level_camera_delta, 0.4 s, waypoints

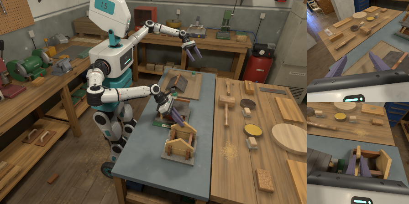R 169 744 823, 64 75 -20, -29 0 -96, 15. L 386 675 1582, 48 62 -62, -79 0 -62, 89. Base. Camera 881, 0 59 81, 100 -1 0

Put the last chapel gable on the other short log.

R500508500500500500485 L500500500 B500500500
